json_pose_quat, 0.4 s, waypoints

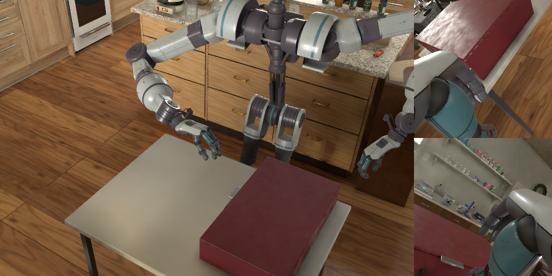R 517 -18 231, 15 62 -77, 20 74 64, 59, tips 21 18 153, 30 98 155, 5 99 155. L 124 525 115, 0 0 -100, -87 50 0, 40, tips 21 -28 153, 30 -89 154, 6 -89 154. Base. Camera 1711 693 1360, -68 -42 -60, -53 85 1
{"right": {"position": [0.517, -0.018, 0.231], "rotation": [0.039, 0.119, 0.932, 0.339], "gripper": 0.059, "thumb": [0.021, 0.018, 0.153], "index": [0.030, 0.098, 0.155], "middle": [0.005, 0.099, 0.155]}, "left": {"position": [0.124, 0.525, 0.115], "rotation": [0.001, -0.501, 0.866, 0.000], "gripper": 0.040, "thumb": [0.021, -0.028, 0.153], "index": [0.030, -0.089, 0.154], "middle": [0.006, -0.089, 0.154]}, "base": [0.000, 0.000, 0.000]}

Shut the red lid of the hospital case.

{"done": true}
